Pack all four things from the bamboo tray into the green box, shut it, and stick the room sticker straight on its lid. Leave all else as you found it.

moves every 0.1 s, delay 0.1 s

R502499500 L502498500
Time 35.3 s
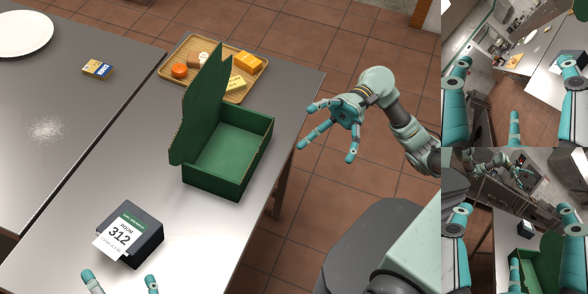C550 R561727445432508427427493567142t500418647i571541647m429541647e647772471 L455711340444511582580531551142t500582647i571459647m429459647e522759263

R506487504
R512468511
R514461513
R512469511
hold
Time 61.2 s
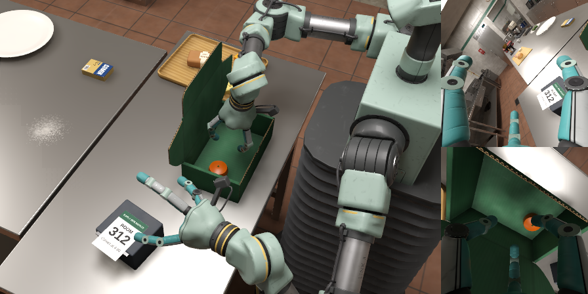C550 R513759476489599513459508409064t500459646i535519646m465520646e537708533 L472712390419511558558531575142t500582647i571459647m429459647e561759340

R546486579501495496500
R542487581501495496500
R538489583501495496500
R533490586501495496500
R528492588501495496500
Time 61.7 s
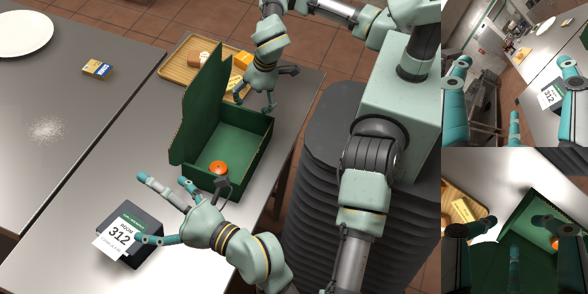C550 R529754506492599514465510407064t500459646i535519646m465520646e549705563 L472712390419511558558531575142t500582647i571459647m429459647e561759340

R519493589501495496500
R511495590501495496500
R498498589501495496500
R486501587501495496500
R471505582501495497500
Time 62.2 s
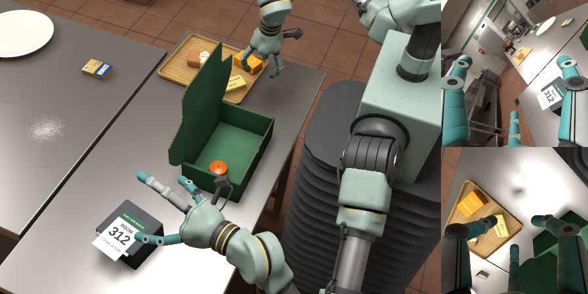C550 R534752540496599514472513405064t500459646i535519646m465520646e573701588 L472711391419511558558531575142t500582647i571459647m429459647e561759340

R457509576501495497500
R444512566501495497500
R434515557501495497500
R426517544501495498500
R422519534501495498500
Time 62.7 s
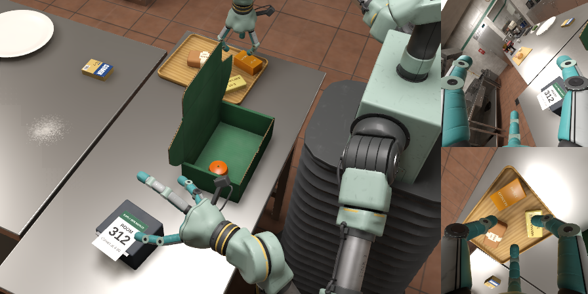C550 R516756566501599514479514403064t500459646i535519646m465520646e579700592 L472711391419511558558531575142t500582647i571459647m429459647e561759340

R430518522501495499500
R442516513501496499500
R463510506
hold
hold
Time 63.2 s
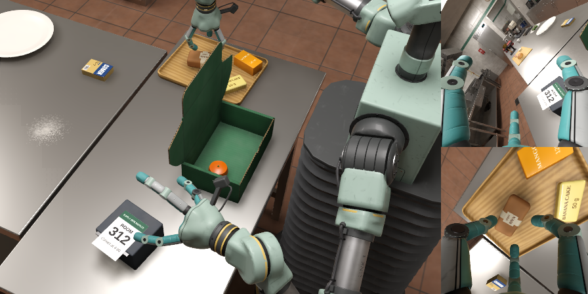C550 R493762574503599514484515402064t500459646i535519646m465520646e562703579 L471712390419511558558531575142t500582647i571459647m429459647e561759340

hold
hold
hold
hold
hold
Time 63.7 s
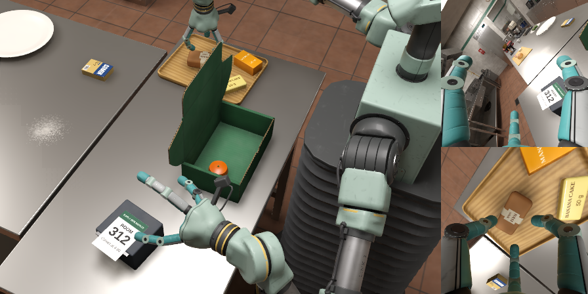C550 R492763574502599515485515402064t500459646i535519646m465520646e560703577 L472712391419511558558531575142t500582647i571459647m429459647e561759340

Rt500491500i508505500m492505500
Rt500483500i515510500m485509500
Rt500482500i516510500m484509500
Rt500489500
Ri505503500
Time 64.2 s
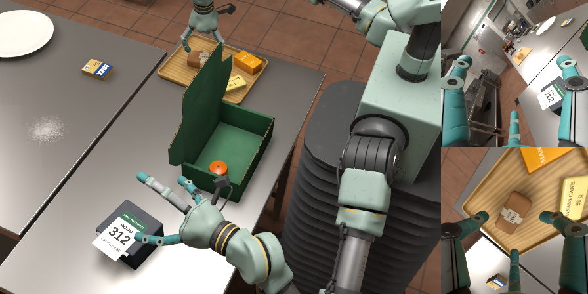C550 R492763574502599515485515402098t500442646i549528646m451528647e560703577 L472711391419511558558531575142t500582647i571459647m429459647e561759340

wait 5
R501503500
R502509500
R502518501500499500500
R503526501
R503531501
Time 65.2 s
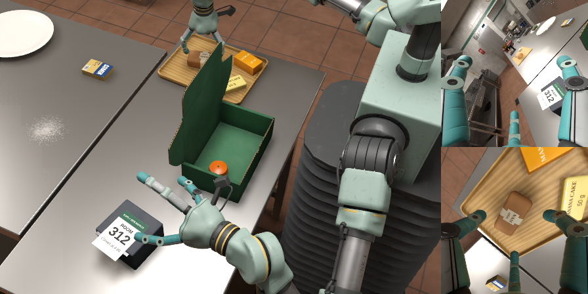C550 R492765574502599515485515402103t500440646i552530646m448530647e560705577 L472712391419511558558531575142t500582647i571459647m429459647e561759340

R503533501
R503530501
R502527501
R502522500
R502517500
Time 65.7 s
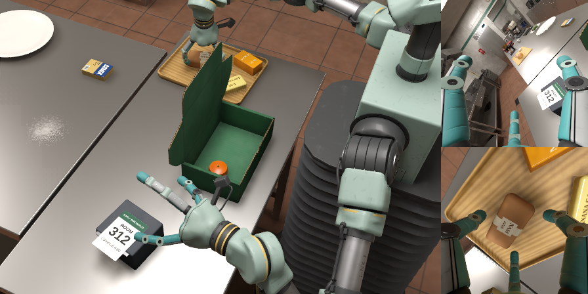C550 R492778574502599515485515402104t500440646i552530646m448530647e560713578 L472712391419511558558531575142t500582647i571459647m429459647e561759340

R502511500
hold
hold
hold
hold
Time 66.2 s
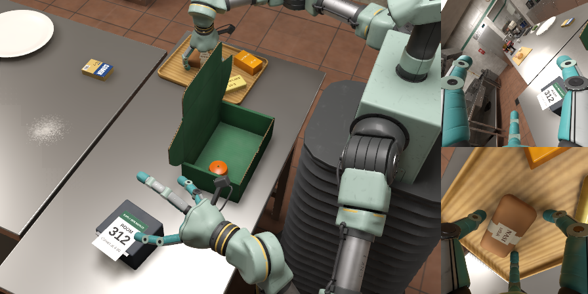C550 R492782574502599515486515402104t500440646i552530646m448530646e560715577 L472712391419511558558531575142t500582647i571459647m429459647e561759340

Rt500512500i492495500m508496500
Rt500515500i489494500m511494500
Ri489494500m511494500
Rt500494500m506496500
Rt500495500
Rt500506499i487492498m513492498
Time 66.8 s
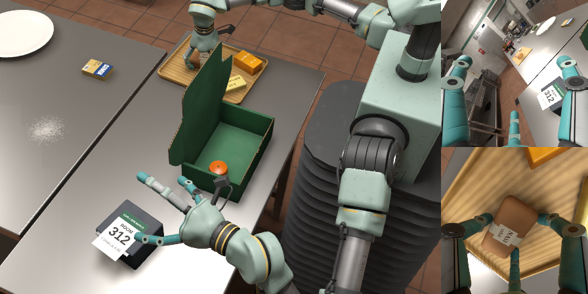C550 R493782574502599515486515402082t500449647i541525646m459524647e560715578 L472712391419511558558531575142t500582647i571459647m429459647e561759340

Rt500517498i481488496m519489496
Rt500516498m517490496
Rt500517497i486490496m514490496
Rt500518498i489490497m511490497
R501497500m509490497
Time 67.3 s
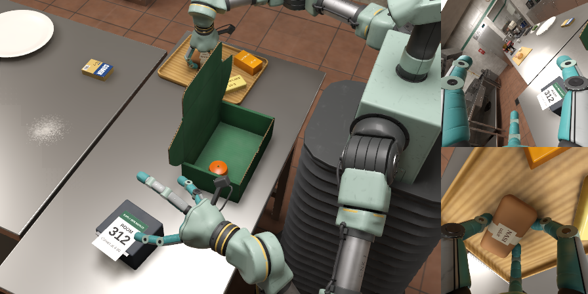C550 R493782574502599515486515402063t500452646i528521645m472521645e560715577 L472712391419511558558531575142t500582647i571459647m429459647e561759340

R501494500t500515498i493491498m507491498
R504485500t500513498i496492499m504492499
R509472499t500511498i498493499m502494499
R524460495t500510499i500494500m500495500
R543454489t500509499i501495500m499495500 L502498500
R561456481500501500500t500508499m499496500
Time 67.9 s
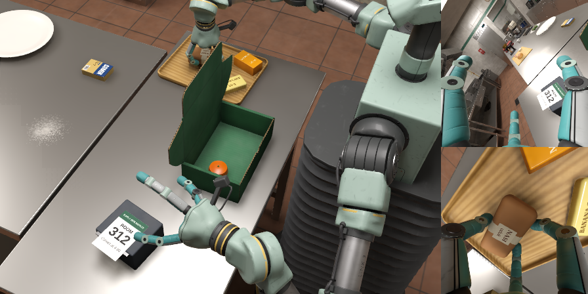C550 R494776573502599515485515402063t500452647i528521645m472521645e562711579 L471712391419511558558531575142t500582647i571459647m429459647e561759340

R573462474500503500500i502496500m498496500e544484534
R577470464500505499500e539490528
R575476455500506499500e530493520
R568480444500507499500i501495499m499495499e514497509
R560484434500507499500e498500499
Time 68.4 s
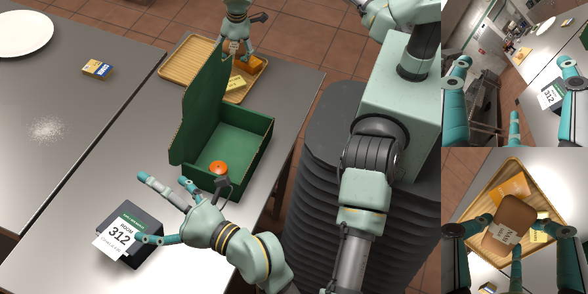C550 R518762563502599515482515403064t500452647i529522646m471522646e577704591 L472711391419511558558531575142t500582647i571459647m429459647e561759341

R547487425500507499500t500509499i500495499m500495499e479503487
R534489418500507499500t500510499i498494499m502494499e461503473
R518492414500507499500t500512499i496493499m503493499
R504494411499507499500m504493499
R490495411499507499500i497493499m503493499
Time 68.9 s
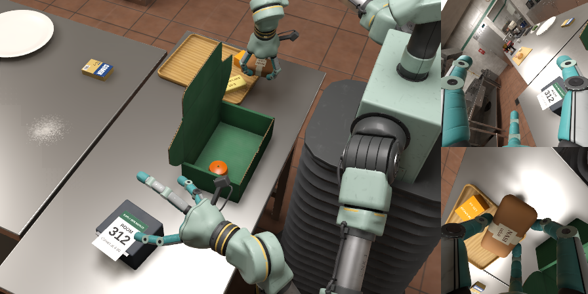C550 R535757536503599516473516405063t500452647i528522645m472522645e570705586 L472712391419511558558531575142t500582647i571459647m429459647e561759341

R479495413499508500500t500511498i498493499m502494499
R470496415500508500500t500510499i499494500m501494500
R463497419500508500500t500509499i500495500m500495500
R462497427500506500500i501495500m499495500
R464498440499505500500t500508499
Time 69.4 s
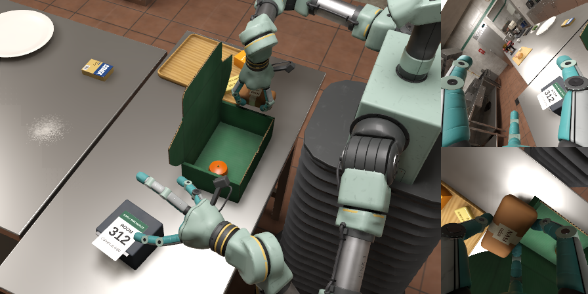C550 R527756504506599515464516408064t500452647i528522646m472522646e548706560 L471712390419511558558531575142t500582647i571459647m429459647e561759340

R473499458499504501500t500507499i502496500m498496500
R484499477
hold
Rt500508499
Ri501495499m499495499
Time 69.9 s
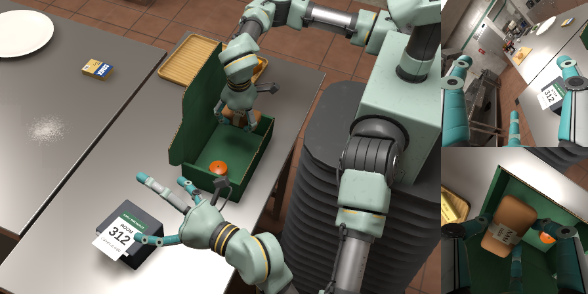C550 R517756487507599514459516410064t500452647i529522646m471522646e540705544 L471712390419511558558531575142t500582647i571459647m429459647e561759340

hold
hold
R499506500500499500500t500510499i499494499m501494499
R497515500t500511499i497493499m503493499
R496530500500498500500t500512499m504493499
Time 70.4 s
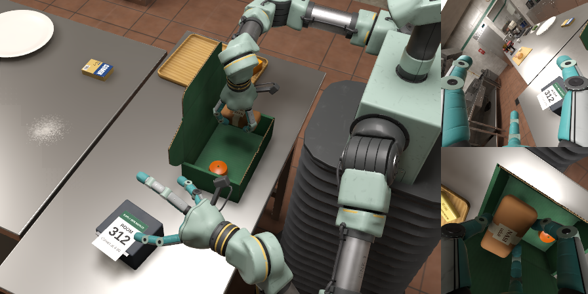C550 R517756487506599514459515410064t500452647i528522645m472522645e540705544 L471712390419511558558531575142t500582647i571459647m429459647e561759340

R497541500i497493499m503493499
R499549500
R501550501t500510498i499494499m501494499
R502543501t500509499i500494500m500494500
R502533501i500495500m500495500
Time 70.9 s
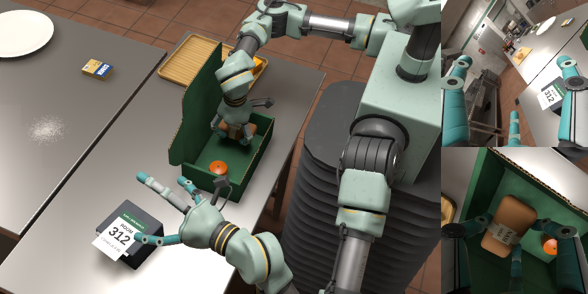C550 R515771487506599514461515409063t500452647i528522645m472521645e540716543 L471712390419511558558531575142t500582647i571459647m429459647e561759340

R502523500
R502515500m500495499
R501508500t500508499i501495500m499495499
hold
R501500501
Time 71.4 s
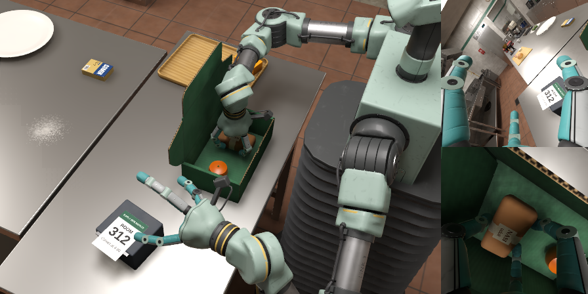C550 R515781487506599514461515409064t500452647i528522646m472522646e540723543 L471712390419511558558531575142t500582647i571459647m429459647e561759340

Rt500510499i499494499m501494500
Rt500511499i498494499m502494499
Ri498493499
Ri498495499m502495499
Rt500507499i502498500m497498500
Rt500499500i511503502m488503502
Rt500494500i517506501m482506501
Rt500494500i518506501m482506501
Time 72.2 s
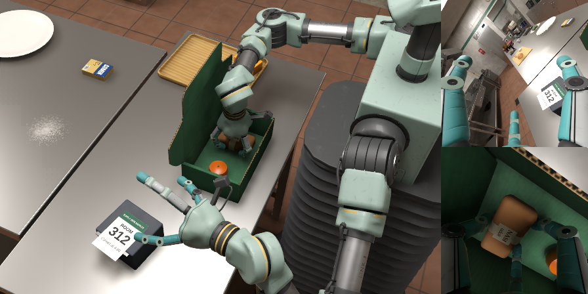C550 R515782487506599514461515409067t500451647i530523646m470523646e540723543 L471712390419511558558531575142t500582647i571459647m429459647e561759340

Rt500495500i512503500m488504500
R502499500t500498500i505501500m495501500
hold
R502498500m501499500
R501492500
R501483500
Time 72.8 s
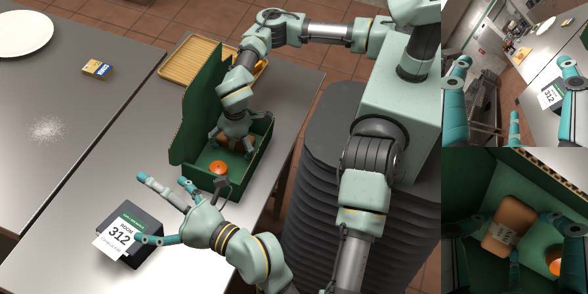C550 R515782487506599514461515409094t500445647i547527647m452528647e540723543 L471712390419511558558531575142t500582647i571459647m429459647e561759340

R501469501
R502458501e498475501
R504451502
R510449505
R525452517
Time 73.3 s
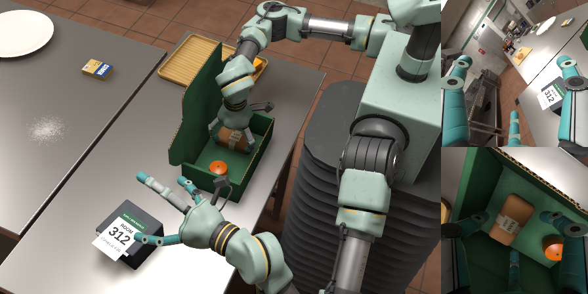C550 R515772487506599514461515409093t500445647i547527647m453527647e540716543 L471711390419511558558531575142t500582647i571459647m429459647e561759340

R542458531500501500500
R553464546500503500500
R555470558500505500500
R549476568500508499500
R541482575500509499500
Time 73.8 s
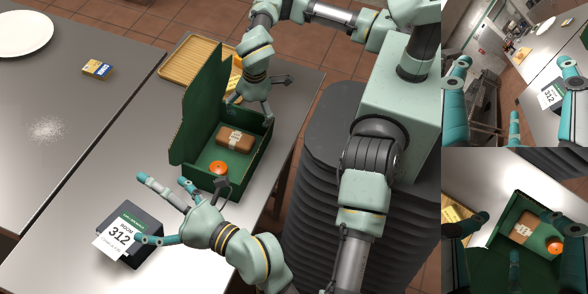C550 R529756498506599514459515410093t500445647i547527647m453527647e545707557 L471712390419511558558531575142t500582647i571459647m429459647e561759340

R530488581500510499500
R520495585500510499500
R509501587500510499500
R500506587501510500500
R490511586501510500500
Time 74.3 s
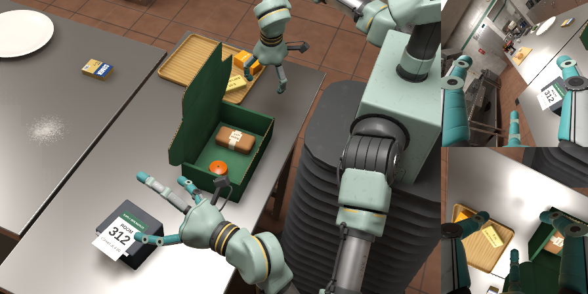C550 R539752528508599512448515416093t500445647i547527647m453527647e566705582 L471711391419511558558531575142t500582647i571459647m429459647e561759340

R483515584501510500500
R475519581501510500500
R471521577501509500500
R471520566501508500500
R475518552501506501500
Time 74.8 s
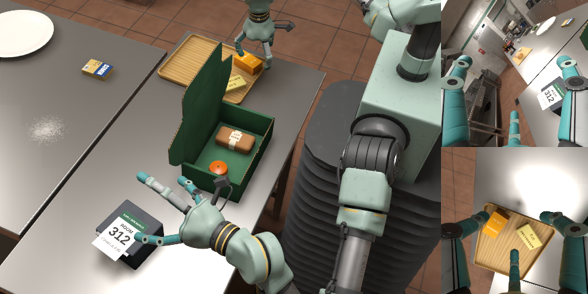C550 R533758559510599511438515423093t500445647i547527647m453527647e583705594 L472711390419511558558531575142t500582647i571459647m429459647e561759340

R484512533501504501500
hold
R497502507
hold
hold
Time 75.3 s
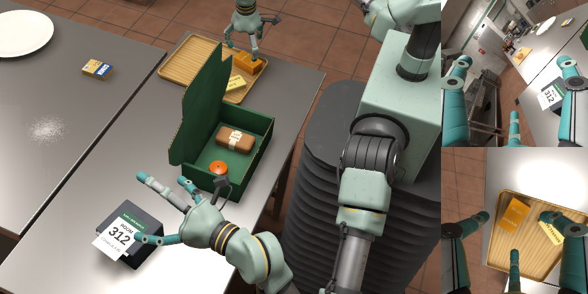C550 R526763572511599512434516427093t500445647i547527647m453527647e584707595 L471711391419511558558531575142t500582647i571459647m429459647e561759340

hold
R501505500
R501513500
R501523500
R501530500
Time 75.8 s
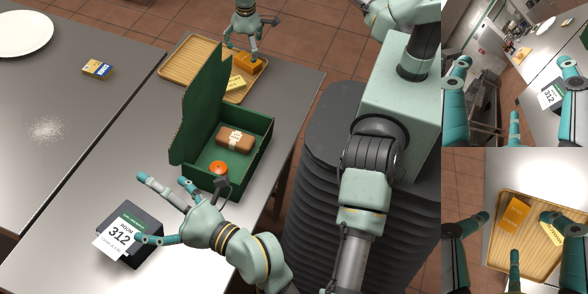C550 R526765572510599512434516427093t500445647i547527647m453527647e584708595 L471712390419511558558531575142t500582647i571459647m429459647e561759340

R501532500
R501532500
R501529500
R502525500
R502519500
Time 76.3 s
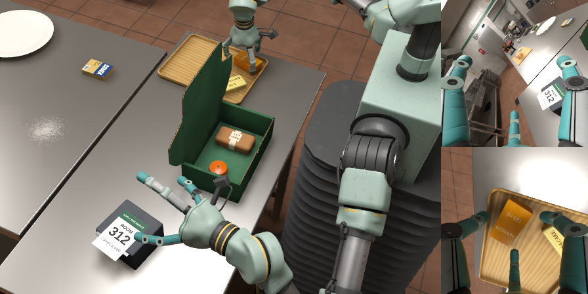C550 R526778572510599512434516427093t500445647i547527647m453527647e584716595 L471711391419511558558531575142t500582647i571459647m429459647e561759340

R502514501
R501508501
hold
hold
hold
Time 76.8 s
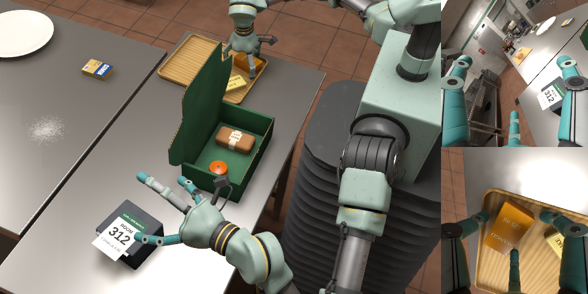C550 R526781572510599512434516427093t500445647i547527647m453527647e584719595 L471711391419511558558531575142t500582647i571459647m429459647e561759340

hold
Rt500508500i493496500m507496500
Rt500511500i490494500m510494500
Rt500511500i490494500m510494500
Rt500512500i490494500m510494500
Rt500502500i498499500m502499500
Rt500504499i494496499m506496499
